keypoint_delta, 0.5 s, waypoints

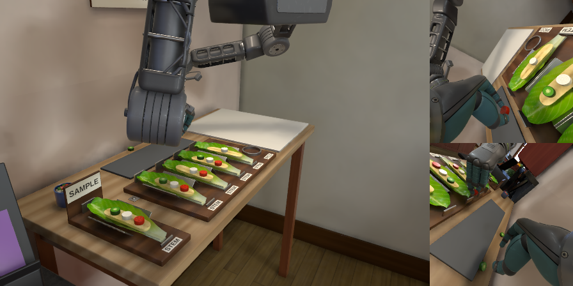R -189 380 1230, -15 98 8, -51 -1 -86, 20, tips 15 22 124, 15 72 125, 6 43 74, -10 40 66. L -112 384 1041, -30 94 17, -50 0 -87, 8, tips 15 -30 124, 15 -62 126, 7 -44 68, -10 -41 60. Base. Camera 479, 1 37 93, 100 -2 0

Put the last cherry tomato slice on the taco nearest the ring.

R495500511495499496500499504t500500500m500500500r500500500 L642500486504500506497500493t500495499i500505499m500500500r500500500 B500500500
